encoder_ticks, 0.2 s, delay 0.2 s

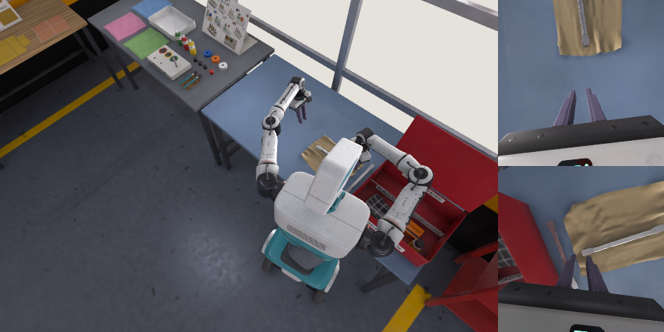R joints 101 9 -108 79 -75 79 -73, 483 -21 77, -2 -4 -100, 65 76 -4, 26. L joints 88 31 -84 31 98 -95 -103, 610 348 92, -6 -23 -97, -97 24 0, 25. Torso joints 339. Base. Camera -399 -61 1489, 37 32 -87, 54 -84 -8
3202,2154,822,2949,1192,2951,1220,26,3053,2403,1091,2399,3165,970,872,25,339,0,0,2048

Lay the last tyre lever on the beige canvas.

3203,2223,821,3028,1162,2958,1033,26,3053,2403,1091,2399,3165,970,872,25,339,0,0,2048
